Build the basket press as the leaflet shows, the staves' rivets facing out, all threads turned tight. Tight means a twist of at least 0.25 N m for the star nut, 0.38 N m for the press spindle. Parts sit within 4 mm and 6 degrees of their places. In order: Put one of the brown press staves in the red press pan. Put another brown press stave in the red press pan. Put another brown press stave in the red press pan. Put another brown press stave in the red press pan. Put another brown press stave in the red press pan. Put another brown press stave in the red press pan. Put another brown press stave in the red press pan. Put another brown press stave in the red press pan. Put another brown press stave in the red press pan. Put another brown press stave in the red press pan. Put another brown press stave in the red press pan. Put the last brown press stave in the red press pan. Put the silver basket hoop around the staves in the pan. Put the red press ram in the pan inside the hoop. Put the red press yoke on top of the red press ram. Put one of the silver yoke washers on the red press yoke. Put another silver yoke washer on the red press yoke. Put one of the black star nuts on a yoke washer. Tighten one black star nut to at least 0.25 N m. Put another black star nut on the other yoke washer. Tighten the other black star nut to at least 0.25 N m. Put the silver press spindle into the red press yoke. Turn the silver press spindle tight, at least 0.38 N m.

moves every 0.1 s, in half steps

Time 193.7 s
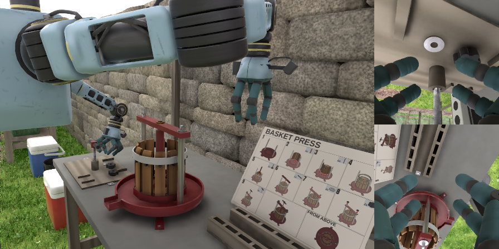C512 R540527413500600500443500418044t518470631i519530631m481530631r481471631e507486344 L409607560479592466584500446036t519527611i519474611m481474610r481526611e371515536

hold
hold
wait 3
L501498498
L503498495
hold
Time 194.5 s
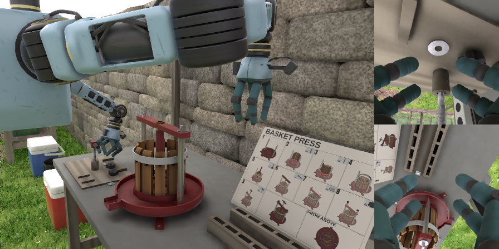C512 R540527413500600500443500418044t518470631i519530631m481530631r481471631e508486344 L409608560479592467584500446036t519527611i519474611m481474610r481526611e371516536

L502498497
hold
hold
L499506495
L496516491
L492532486
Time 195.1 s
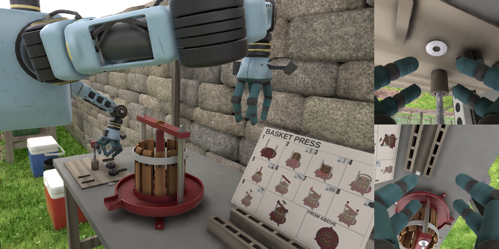C512 R540527413500600500443500418044t518470631i519530631m481530631r481471631e508486344 L409609559479592467584500446036t519527611i519474611m481474610r481526611e371516536

L489542482
L489544482
L492536486
L493526489
L495518493t500497498i500503498m500504498r500497498
